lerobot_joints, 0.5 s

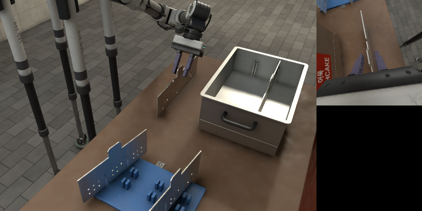R joints -69 54 87 140 90 89 35, 515 -146 101, -16 -58 -80, -97 26 0, 32. Torso joints 630. Base. Camera 662 -1046 688, -19 75 -63, 97 25 1
{"j1.pos": -68.6, "j2.pos": 54.1, "j3.pos": 86.9, "j4.pos": 139.7, "j5.pos": 90.0, "j6.pos": 89.1, "j7.pos": 35.1, "grip.pos": 29, "t1.pos": 629.9, "forward.pos": 0.0, "left.pos": 0.0, "turn_left.pos": 0.0}

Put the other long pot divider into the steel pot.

{"j1.pos": -68.7, "j2.pos": 53.7, "j3.pos": 88.2, "j4.pos": 139.8, "j5.pos": 91.4, "j6.pos": 88.6, "j7.pos": 35.0, "grip.pos": 0, "t1.pos": 629.9, "forward.pos": 0.0, "left.pos": 0.0, "turn_left.pos": 0.0}
